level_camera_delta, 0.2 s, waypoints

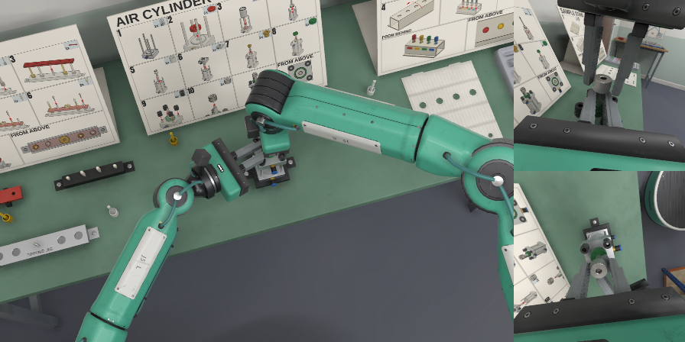R 21 1194 433, 0 100 0, 19 0 -98, 32. L 13 1222 429, 84 14 53, 53 1 -85, 11. Camera 1373, 0 95 30, 100 0 0

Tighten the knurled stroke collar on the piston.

R500500500500446500500 L500500500500500500496
